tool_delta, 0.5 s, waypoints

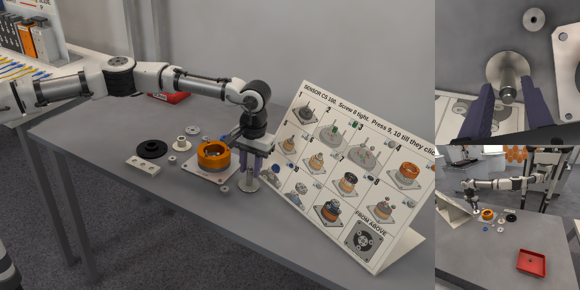R 91 634 803, 0 100 0, -84 0 55, 31. Base. Camera 693, 0 57 82, 100 0 0

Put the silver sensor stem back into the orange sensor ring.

R500501506500500500469 B500500500
